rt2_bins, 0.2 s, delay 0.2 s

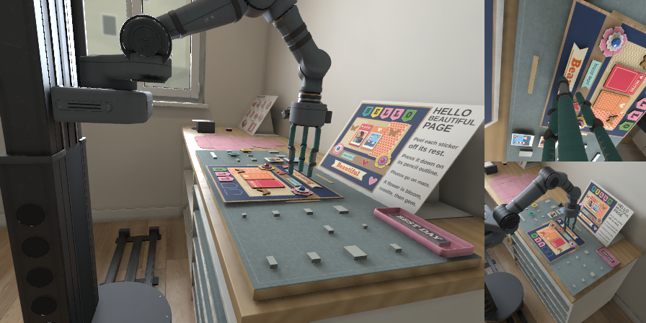R 595 -111 46, -1 -1 -100, -49 -87 1, 47. Base. Camera 220 -791 251, 26 93 -25, 97 -25 7

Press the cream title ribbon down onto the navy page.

0 125 128 126 128 128 128 208 128 128 128
